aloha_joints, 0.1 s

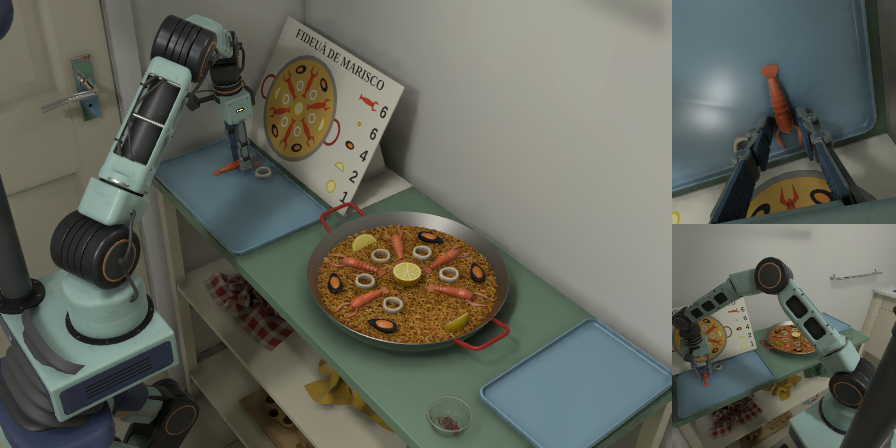R joints -20 44 28 82 -27 56 -119, 506 354 810, 9 0 -100, 10 100 1, 34. Torso joints 231. Base. Camera -302 -1101 1898, 47 63 -61, 80 -59 0
[-0.357, 0.770, 0.482, 1.439, -0.477, 0.973, -2.073, 0.24, 0.231, 0.000, 0.000, 0.000]

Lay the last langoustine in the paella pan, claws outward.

[-0.358, 0.772, 0.481, 1.439, -0.478, 0.973, -2.072, 0.24, 0.231, 0.000, 0.000, 0.000]
